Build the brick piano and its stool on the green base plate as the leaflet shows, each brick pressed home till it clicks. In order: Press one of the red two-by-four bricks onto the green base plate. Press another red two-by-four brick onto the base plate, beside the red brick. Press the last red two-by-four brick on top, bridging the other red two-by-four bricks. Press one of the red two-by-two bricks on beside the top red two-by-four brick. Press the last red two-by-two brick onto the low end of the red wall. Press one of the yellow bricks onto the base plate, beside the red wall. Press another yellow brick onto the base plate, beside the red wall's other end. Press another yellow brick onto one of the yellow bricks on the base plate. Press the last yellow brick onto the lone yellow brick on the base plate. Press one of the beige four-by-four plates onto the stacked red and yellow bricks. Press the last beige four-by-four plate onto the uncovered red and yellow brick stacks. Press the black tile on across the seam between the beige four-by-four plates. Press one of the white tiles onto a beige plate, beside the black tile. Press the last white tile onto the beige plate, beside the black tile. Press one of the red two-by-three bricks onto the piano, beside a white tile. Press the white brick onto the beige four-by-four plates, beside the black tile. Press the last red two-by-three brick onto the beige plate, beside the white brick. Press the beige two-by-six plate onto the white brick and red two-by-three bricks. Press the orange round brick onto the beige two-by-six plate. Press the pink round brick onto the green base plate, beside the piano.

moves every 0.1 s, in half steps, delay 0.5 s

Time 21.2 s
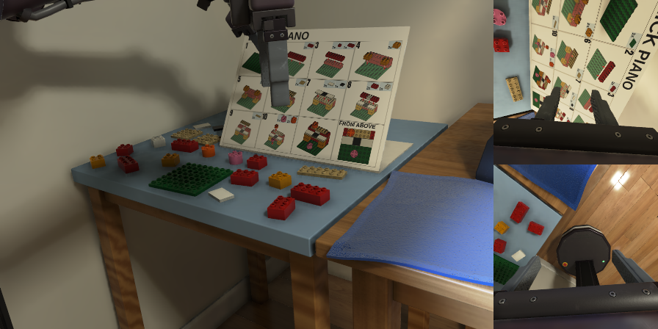C521 R503532401500600500507500400110e441495336 L508532510544582536542446573046e399488462

Le507446574
Le512442571
Le518438567
Le523434564
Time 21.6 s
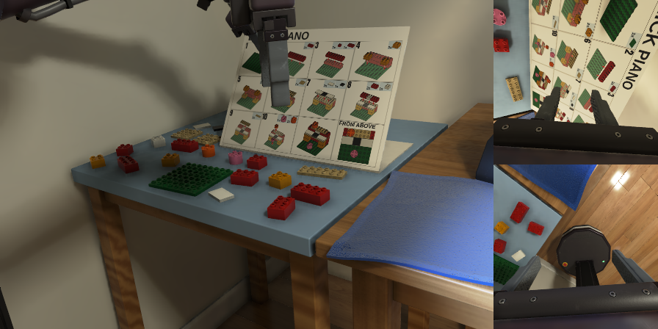C521 R503532400500600500507500400110e441495336 L508532510544582536542446573046e397481474

Le530430563
Le536426556
Le542424550
L497498497e546424545
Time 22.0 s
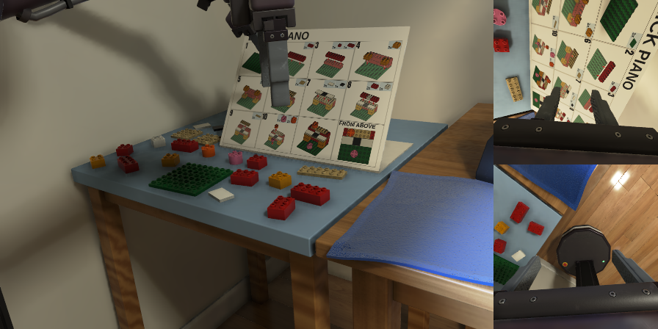C521 R503532400500600500507500400110e441495336 L508532510544582536542446573046e398466494

Le551426538
Le552432528
Le548440520
Le538456513
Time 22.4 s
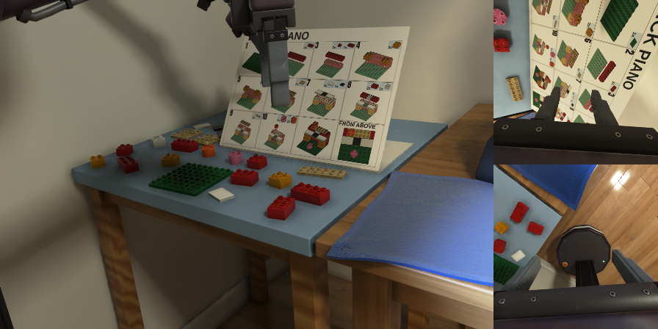C521 R503532400500600500507500400110e441495336 L508532510544582536542446573046e403454504

Le527470507
hold
hold
hold
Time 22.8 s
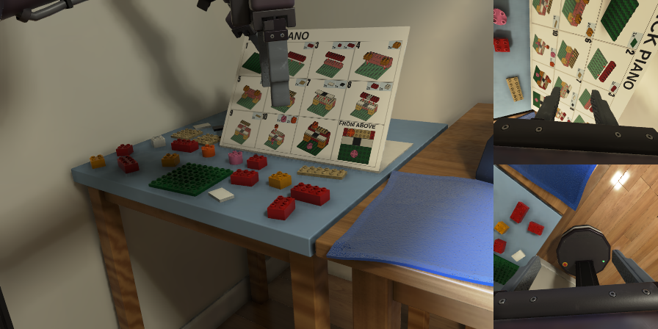C521 R503532400500600500507500400110e441494336 L508532509544582536542446573046e414437513

hold
L501512484497500501500e495530496
L503528465496500505500
L507544441493502508500
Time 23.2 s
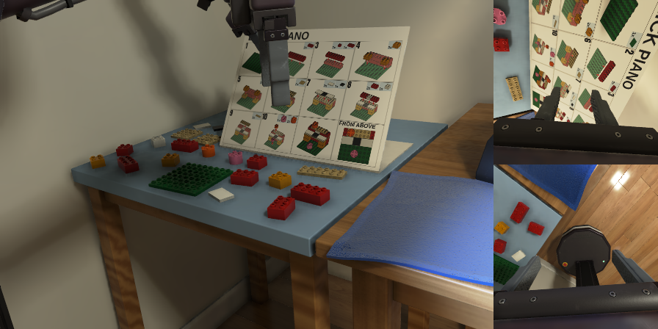C521 R503532400500600500507500400110e441494336 L508532510544582536542446573046e420429515

L509560423490502511500
L511570411487502515500
L511574404483504520500
L511574404481506525500
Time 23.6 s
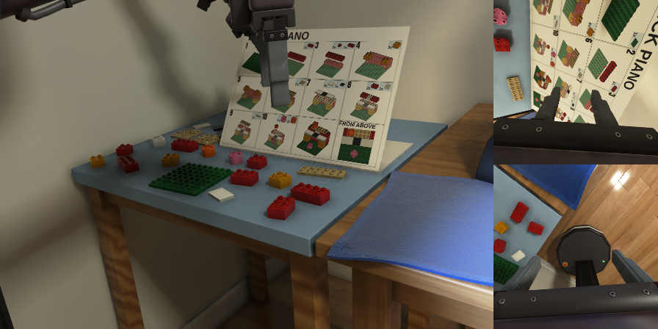C521 R503532400500600500507500400110e441495336 L508533508543583535542447573046e420431514

L509574404479506527500
L509572404479506527500
L508572406480506527500
L508570408484506524500
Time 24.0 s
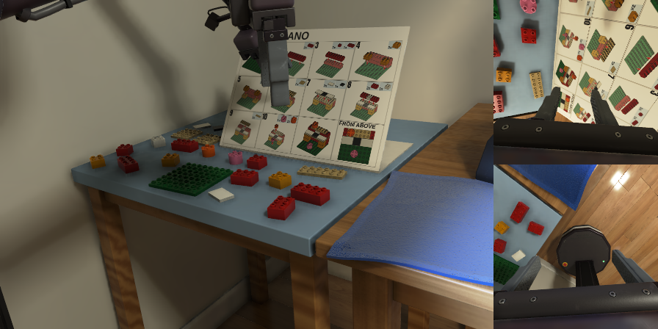C521 R503532400500600500507500400110e441495336 L511546493536589528547456576046e419455507

L508566412487506521500
L506558424491506516500
L506548437494504511500
L504532457
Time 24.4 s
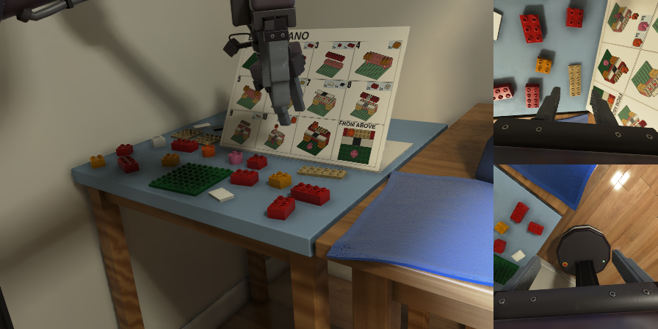C521 R503532400500600500507500400110e441495336 L513563473519597513557479579046e430474492

L503520473497500501500
L498510487
L497500495500500500500
L499498497
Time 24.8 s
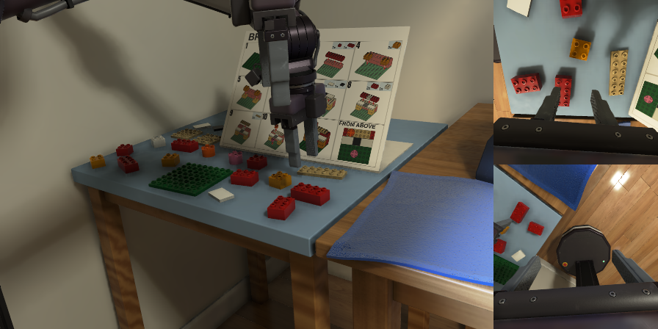C521 R503532400500600500507500400110e441495336 L516578454503600502563497577046e444483477

hold
hold
hold
Le518488510
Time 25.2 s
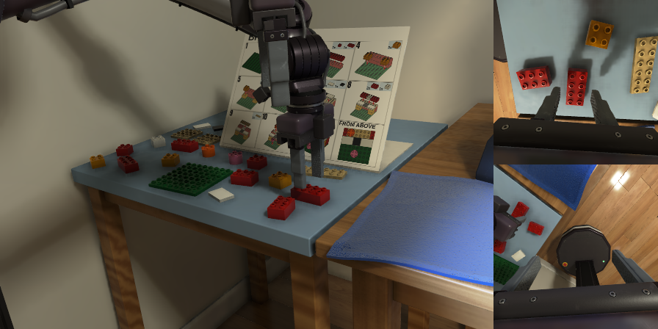C521 R503532400500600500507500400110e441495336 L516583447500600500564500577046e448484471

Le532476519
L500496500e535472520
Le534474518
Le535474516
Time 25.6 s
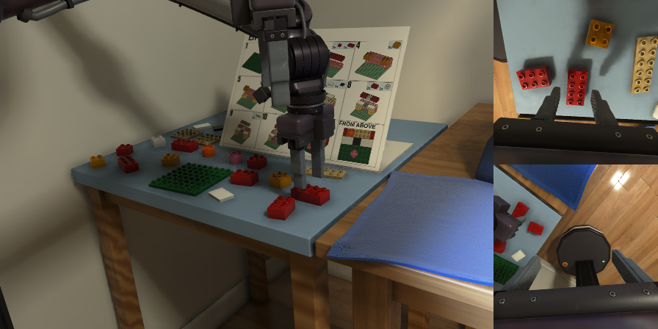C521 R503532400500600500507500400110e441495336 L517583447500600500564500577046e448484471

Le535472514
Le535472509
Le534472507
Le534472505
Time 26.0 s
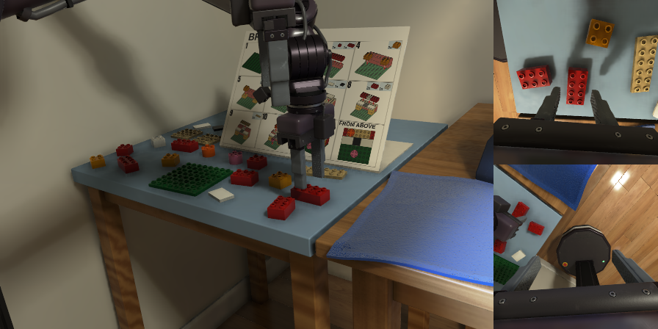C521 R503532400500600500507500400110e441494336 L517583447500600500564500577046e453480475

Le535472503
Le536470499
Le535470497
Le534472494
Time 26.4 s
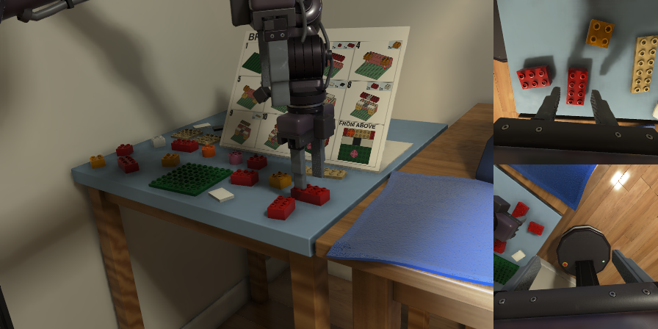C521 R503532400500600500507500400110e441495336 L517583447500600500564500577046e459474479

L497498497e534472494
Le535472490
Le534472488
Le532472485
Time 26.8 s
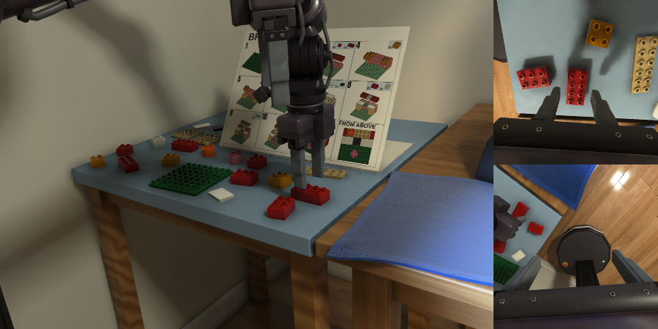C521 R503532400500600500507500400110e441495336 L517583447500600500564500577046e466468480

Le533472484
Le532472479
Le530474478
L498498499
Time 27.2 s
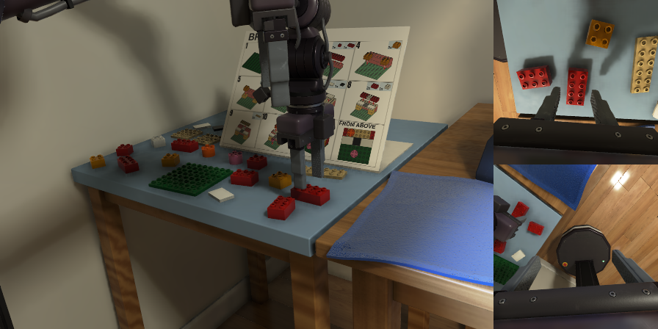C521 R503532400500600500507500400110e441495336 L517583447500600500564500577046e473461480

hold
hold
hold
L498512499
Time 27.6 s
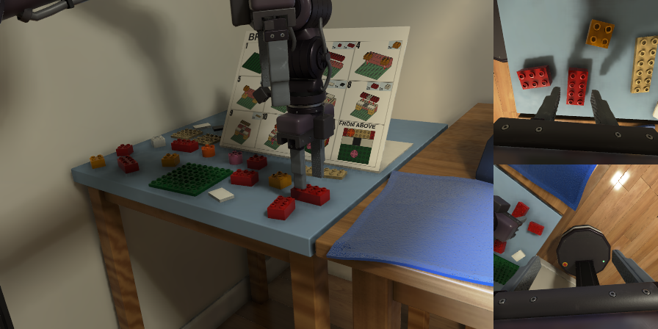C521 R503532400500600500507500400110e441495336 L517583447500600500564500577046e480455477

L497526501
L496530499500502500500
L499522497500502500460
L496512499500500500460
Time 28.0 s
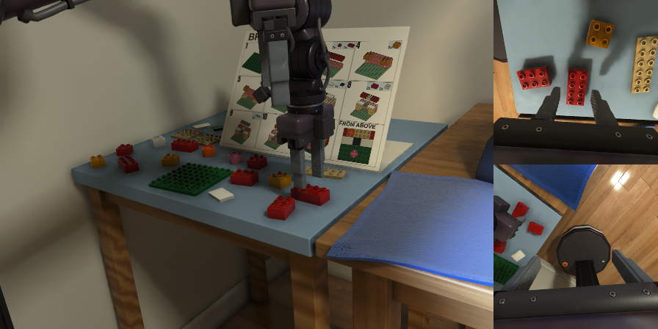C521 R503532400500600500507500400110e441495336 L517583447500600500564500577046e482453476

L499502497500500500460
L498498499500500500460
L498498499500500500469
hold
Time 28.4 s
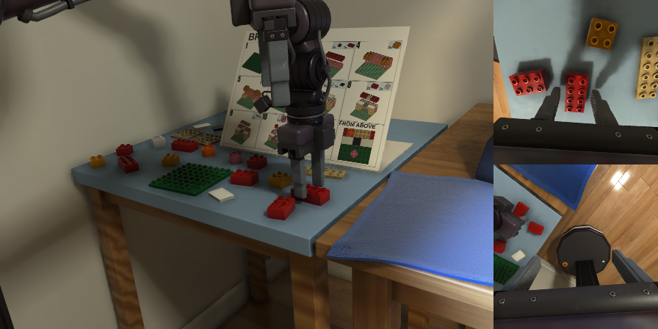C521 R503532400500600500507500400110e441495336 L516588448500600500564500576046e481456473

L499494497
L496476499
L489458507
L465450528500498500500
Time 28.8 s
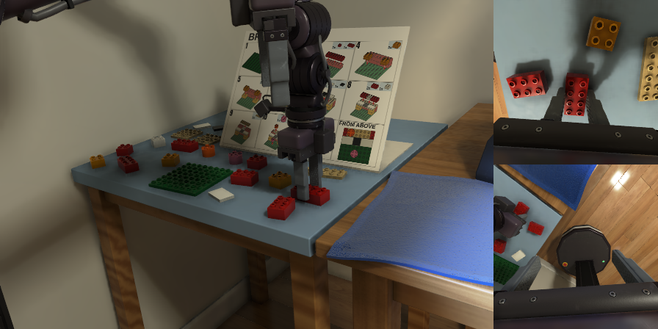C521 R503532400500600500507500400110e441495336 L516590448500600500564500576030e481458472

L439454551500496500500
L420472568500494500500e438480585
L414492575500494500500
L411502578500494500500
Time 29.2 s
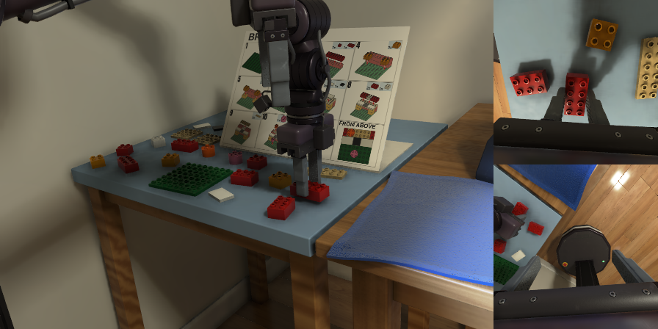C521 R503532400500600500507500400110e441495336 L516586448500600500564500576030e481456473

L412502576500492500500
L412504576500492500500
L415504573500494500500e431486542
L424506563500496500500e441492531
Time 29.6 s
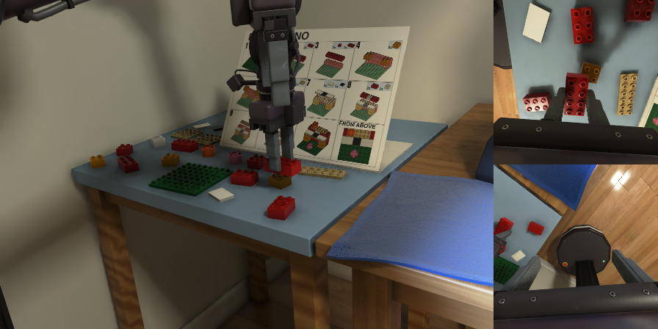C521 R503532400500600500507500400110e441495336 L503579460500600500562500579030e473449490

L438510553
L459512535502498501500
L477514520
L489508507
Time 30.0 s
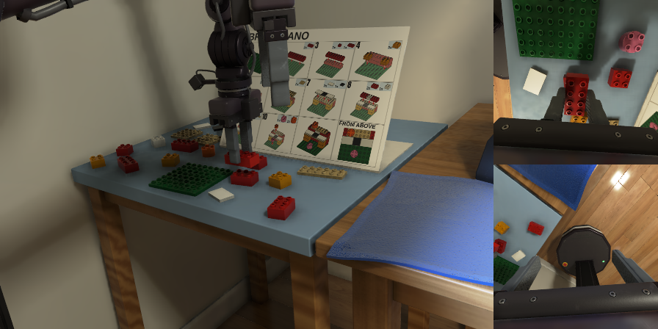C521 R503532400500600500507500400110e441495336 L484580477500600500557500582030e458445502

hold
hold
hold
L498506499
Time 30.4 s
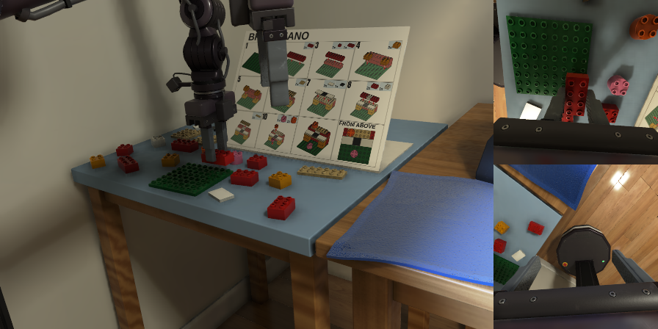C521 R502532400500600500507500400110e441495336 L472582488500600500556500583030e448444507

L498512499
L498514499
L499510497
L498508499
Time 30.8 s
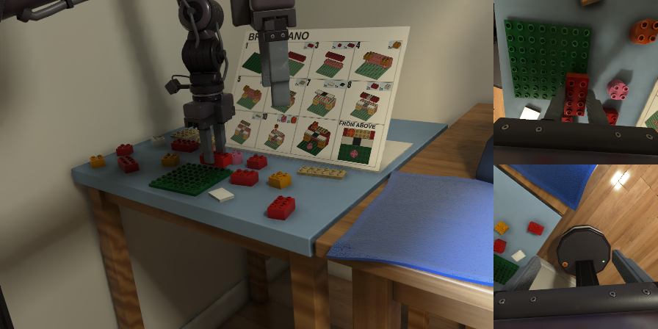C521 R503532400500600500507500400110e441495336 L471583488500600500556500583030e448444507

L499508497
L499514497
L499522497
L499530497
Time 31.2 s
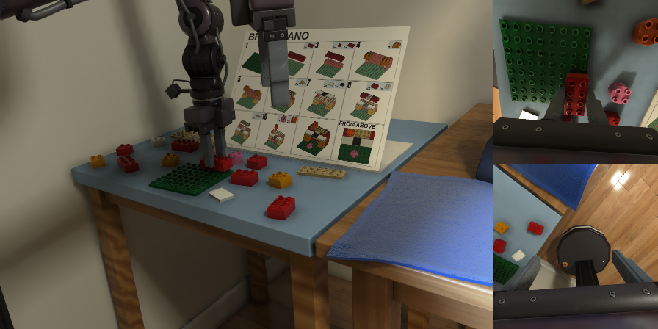C521 R503532400500600500507500400110e441495336 L471586488500600500556500583030e449447506

L499532497
hold
hold
L497516497
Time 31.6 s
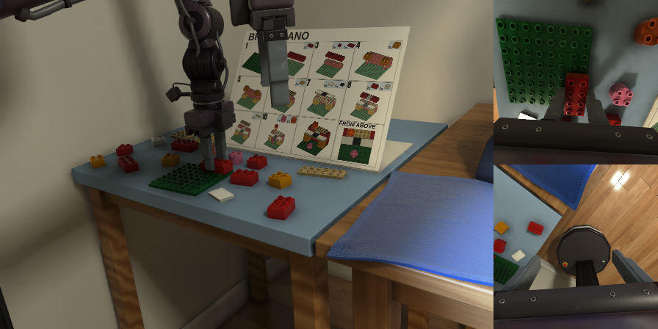C521 R502532400500600500507500400110e441494336 L471588488500600501556500583030e449447505

L497506497
L497504497
hold
hold
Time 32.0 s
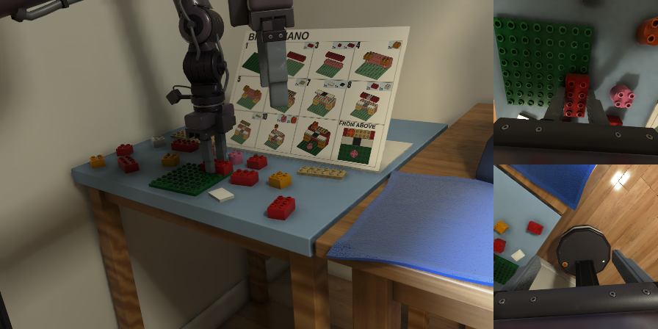C521 R502532400500600500507500400110e441494337 L471589488500600501556500583030e450449504

hold
L499500497
L499498497500500500513
hold
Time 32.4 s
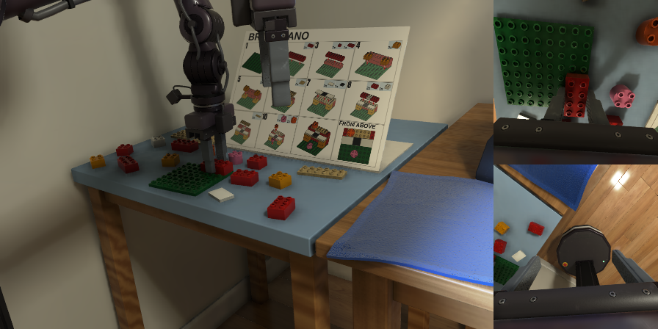C521 R503532401500600500507500400110e441495337 L471589488500600501556500583030e449449505

hold
hold
hold
hold
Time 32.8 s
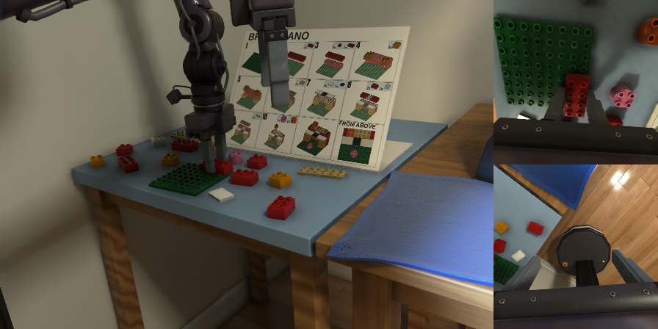C521 R503532400500600500507500400110e441495336 L471589488500600501556500583030e449449505

L498498499500500500504
hold
L498496499
L499478497
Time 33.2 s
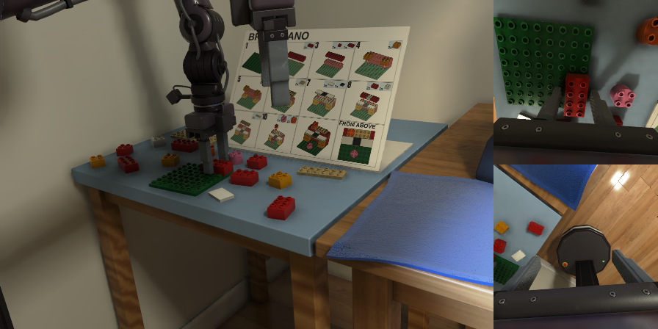C521 R503532400500600500507500400110e441495336 L471589488500600501556500583043e449449505

L496458501
L487436519
L479428539
L465454566
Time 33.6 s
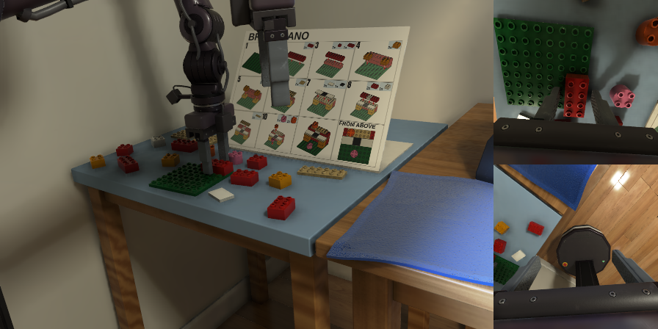C521 R503532400500600500507500400110e441495336 L471589488500600500556500583047e449448505

L453490585
L447512596
L451520597
L449524597
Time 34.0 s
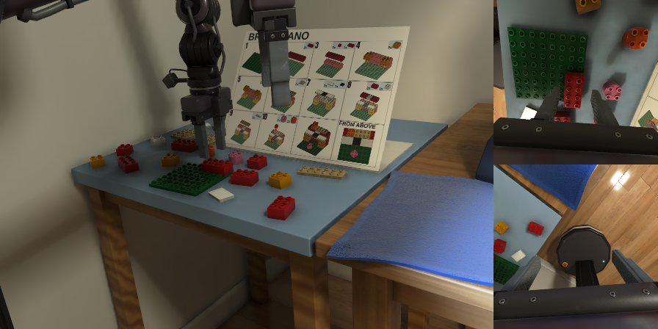C521 R503532400500600500507500400110e441495336 L470578491500600501556500583047e444442509

L450524593
L457520578
L465514562
L475508544501498498500
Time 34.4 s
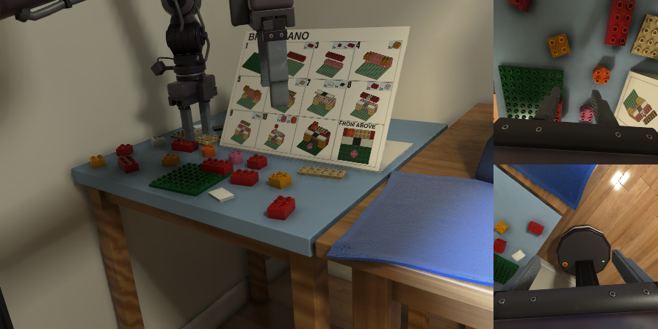C521 R503532400500600500507500400110e441495336 L459577513500600500556500583047e434436513

L484506528
L492502512500500500500
hold
hold
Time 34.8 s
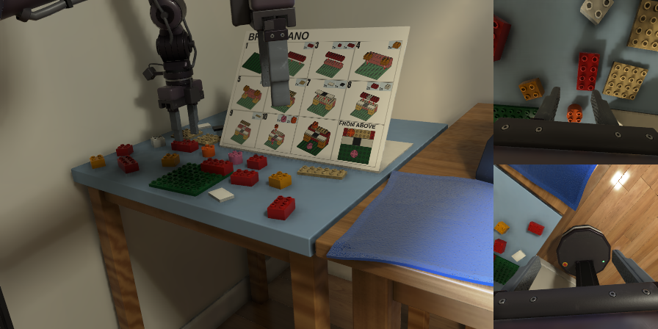C521 R503532400500600500507500400110e441495336 L450582530500600500556500583047e434439512

hold
L501512498
L500526500
L501528498
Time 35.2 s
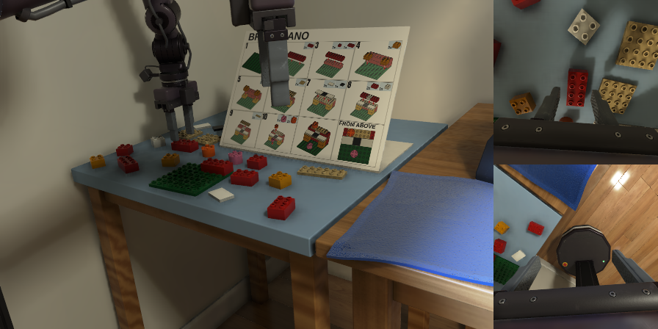C521 R503532400500600500507500400110e441495336 L447583535500600500555500583047e434442511

L498520499500500500460
L499510497500500500460
L499502497501500498460
hold
hold
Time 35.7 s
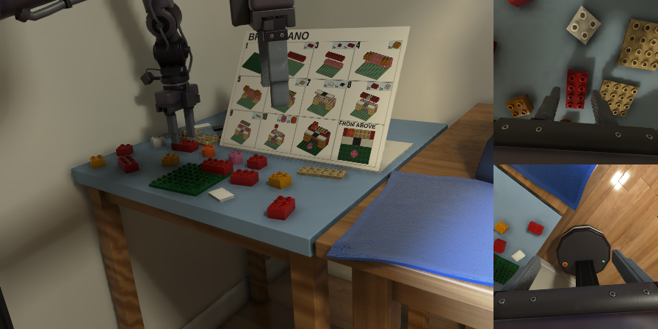C521 R503532400500600500507500400110e441495336 L447586535500600500555500583047e435445510

L499498497500500500461
hold
hold
L499494497
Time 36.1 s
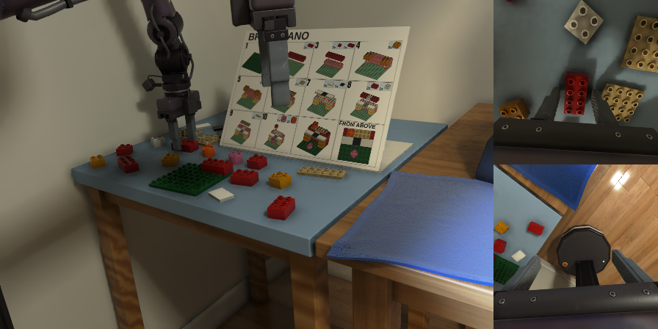C521 R503532400500600500507500400110e441495336 L448590535500600500555500583047e436448509

L501478490
L503462478
L513460443
L520464408
L526472389
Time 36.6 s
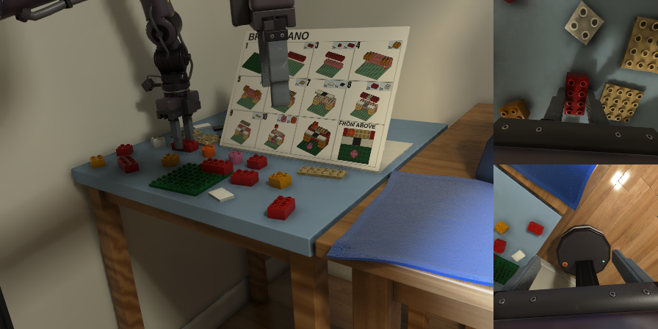C521 R503532400500600500507500400110e441495336 L447589535500600500555500583030e436448509

L526480389
L525488401e515500499
L520496416
L513504441
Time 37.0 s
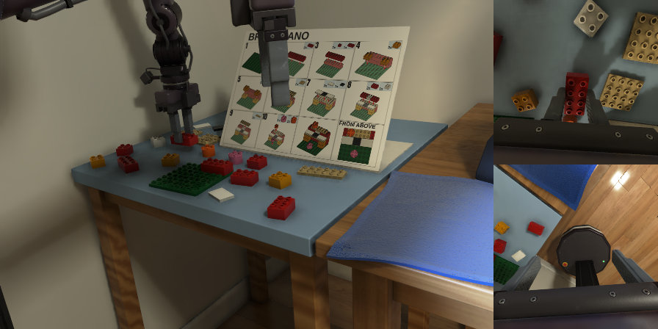C521 R503532401500600500507500400110e441495336 L449583530500600500555500583030e433441512

L505510466
L501508484
hold
L499498497
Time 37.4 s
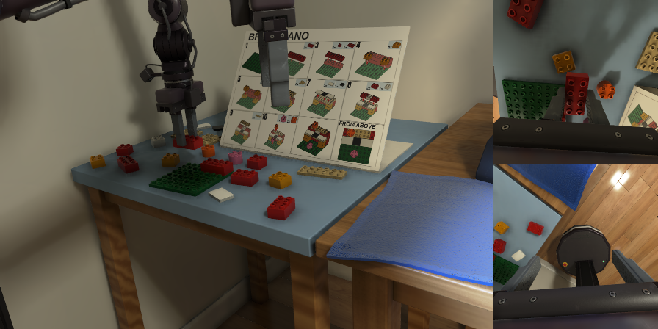C521 R503532400500600500507500400110e441495336 L455579506500600500555500583030e433437513

hold
hold
L501506496
L503514497500502500500
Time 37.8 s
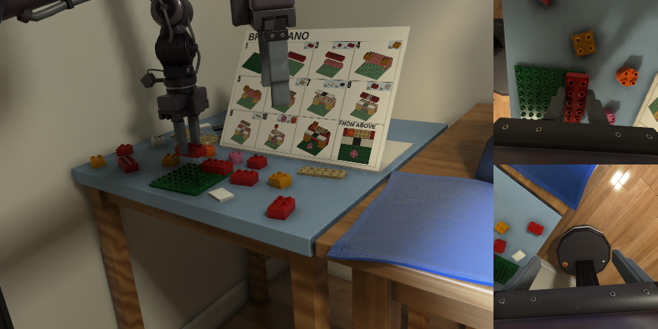C521 R503532400500600500507500400110e441495336 L457581498500600500555500583030e436439512

L503516497
L502518494
L501516496
L501514496
L501510498
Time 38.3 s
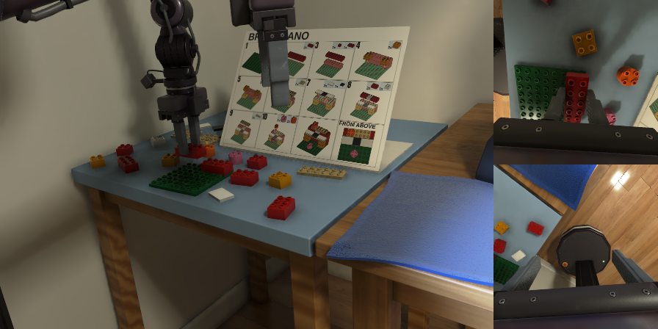C521 R503532400500600500507500400110e441495336 L457581498500600500555500583030e436440512

L499508497
L498514499
L496522499
L496528499
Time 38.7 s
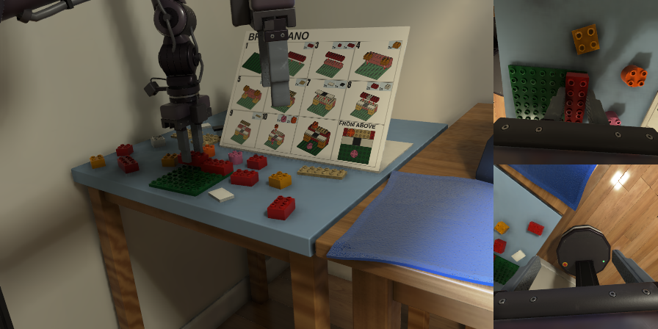C521 R503532400500600500507500400110e441495336 L458585497500600500556500583030e439443510

L496532499
hold
hold
L496514499
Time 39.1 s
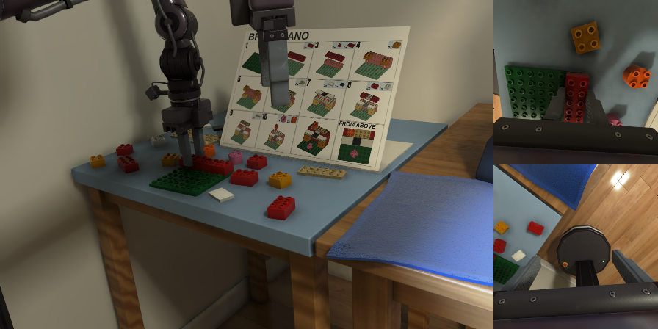C521 R503532400500600500507500400110e441495336 L458587497500600500556500583030e440445509

L496504499
L497502497
hold
hold
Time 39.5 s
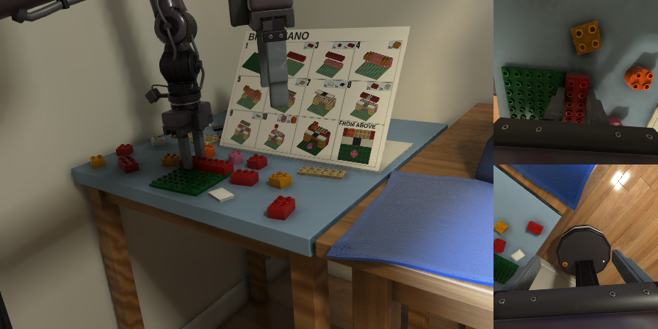C521 R502532400500600500507500400110e441495337 L458589497501600500556500583031e441447508

hold
L496500499
L498498499500500500513
L498496499
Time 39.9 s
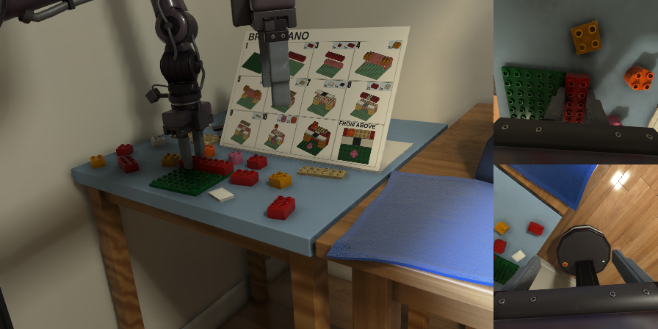C521 R503532401500600500507500400110e441495337 L458589497500600500556500583030e440446509

hold
hold
hold
hold
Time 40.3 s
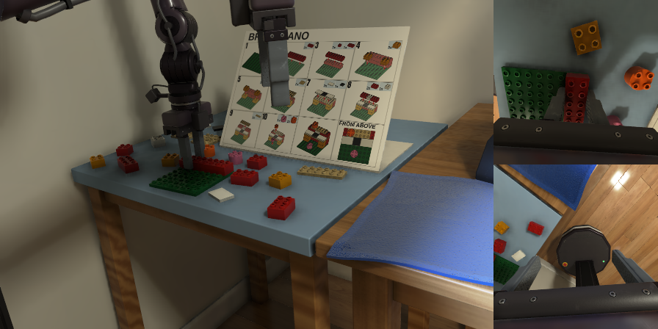C521 R503532400500600500507500400110e441495336 L458589497500600500556500583030e440446509

L499500497500500500504
hold
L496496499
L496476499500502500500
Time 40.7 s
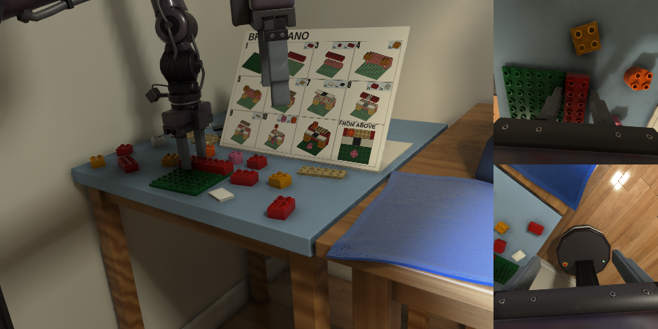C521 R503532400500600500507500400110e441495336 L458589497500600500556500583043e440446509

L494456500500504500500
L477436505500512500500
L449430513500522500500
L420460520500534500500
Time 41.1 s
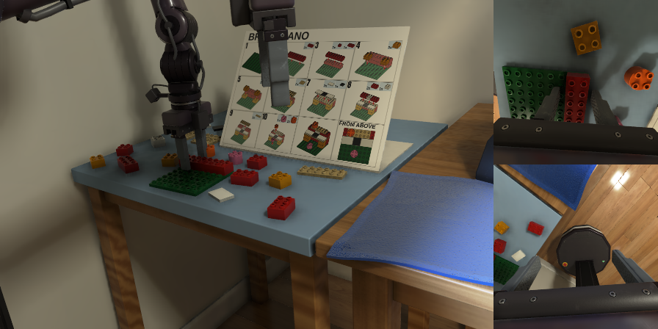C521 R503532400500600500507500400110e441495336 L458589497500600500556500583047e440446509

L396500527500542500500
L389522530500542500500
L395528530500538500500
L410526525500530500500
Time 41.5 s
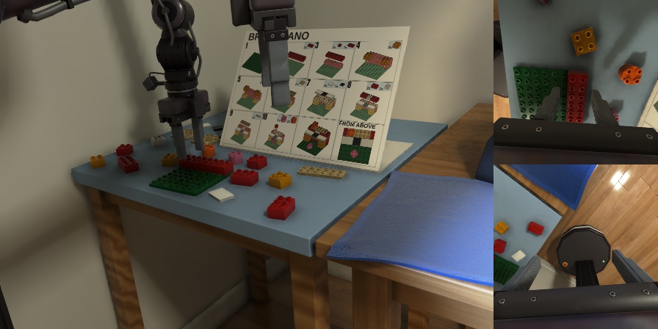C521 R503532400500600500507500400110e441495336 L456580498500600500560500580047e435439512

L426520520501520498500e493522496
L445514513501512498500e489518496
L461508508500506500500
L482504503
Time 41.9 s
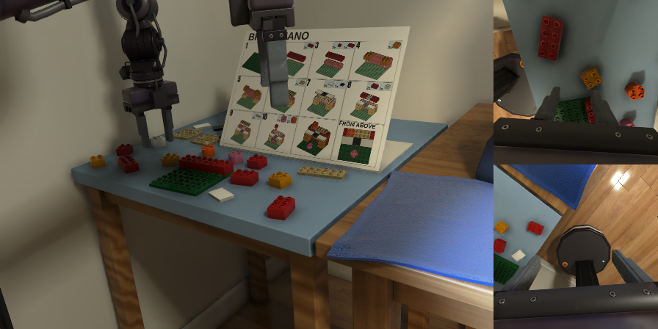C521 R502532400500600500507500400110e441495336 L436577503500600500580500560047e426433514

hold
hold
hold
L498512499502496501500
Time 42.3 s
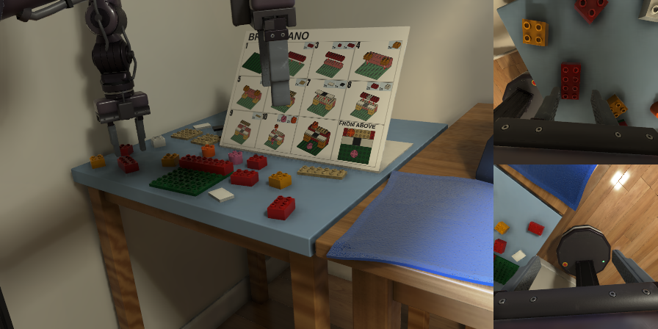C521 R503532400500600500507500400110e441495336 L420582508500600500589500546047e425437513

L498526499502490501500
L500528500500490500500
L499522497500494500460
L499512497500498500460
